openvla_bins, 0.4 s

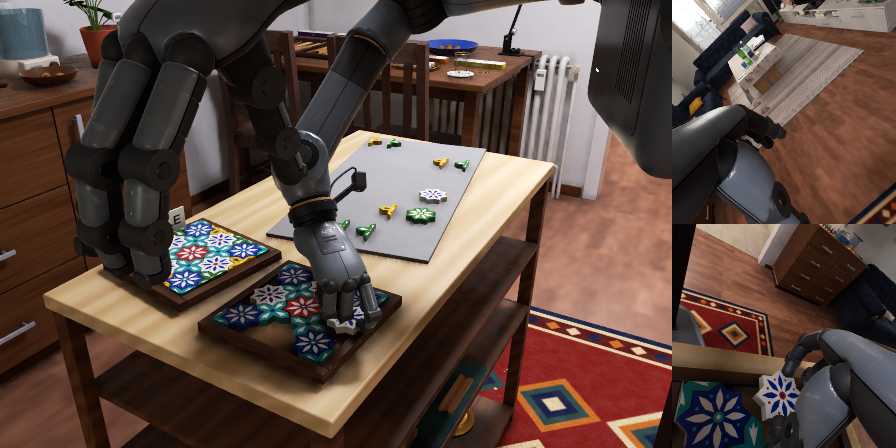R 13 129 825, 1 90 44, 42 39 -82, 26, tips 17 17 108, 27 75 109, 6 44 63, -13 42 57. L -65 -15 314, 1 90 43, 63 -34 69, 96, tips 17 13 122, 29 -106 123, 6 -107 125, -18 -107 121. Base. Camera 1285, -1 -90 -44

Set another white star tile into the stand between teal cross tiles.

120 127 134 128 128 128 30 128 128 128 128 128 128 128 128 128 128 128 128 128 128 128 128 128 128 255 128 128 128 128 128 128 128 128 128 128 128 128 128 128 128
